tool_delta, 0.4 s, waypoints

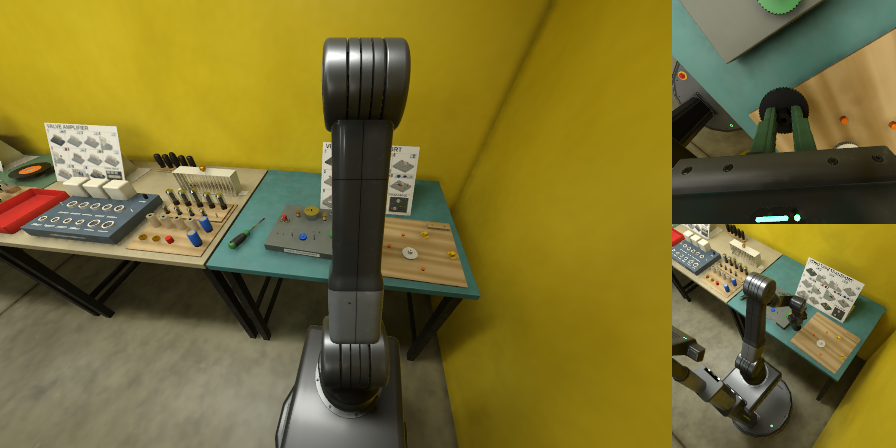R 100 586 538, 1 100 0, 59 0 81, 16. Base. Head 8 43. Camera 1527, 0 69 72, 100 0 0

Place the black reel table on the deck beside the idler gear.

R644449478500501500485 B500500500
